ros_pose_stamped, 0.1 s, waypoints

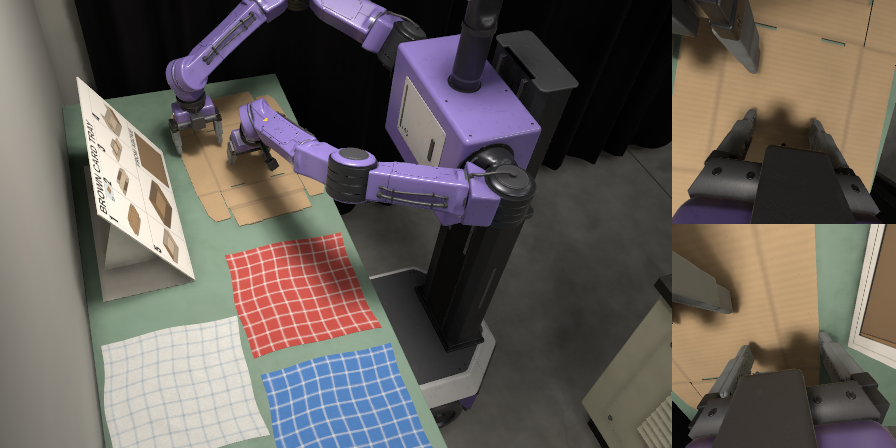R 550 -346 30, -4 0 -100, 100 8 -4, 94. L 441 -279 19, 4 -43 -90, -100 -9 0, 76. Base. Camera 706 937 1185, -26 -60 -75, -94 33 7
right_pose: {position: {x: 0.5495, y: -0.3460, z: 0.0296}, orientation: {x: -0.677, y: -0.736, z: 0.016, w: 0.015}}
right_gripper: {position: 0.0940}
left_pose: {position: {x: 0.4407, y: -0.2789, z: 0.0195}, orientation: {x: 0.719, y: -0.659, z: 0.164, w: 0.150}}
left_gripper: {position: 0.0759}
base: {forward: 0.0000, left: 0.0000, turn_left: 0.000}

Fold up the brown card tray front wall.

right_pose: {position: {x: 0.5480, y: -0.3473, z: 0.0366}, orientation: {x: -0.682, y: -0.731, z: 0.016, w: 0.017}}
left_pose: {position: {x: 0.4411, y: -0.2793, z: 0.0104}, orientation: {x: 0.720, y: -0.659, z: 0.159, w: 0.147}}
left_gripper: {position: 0.0760}
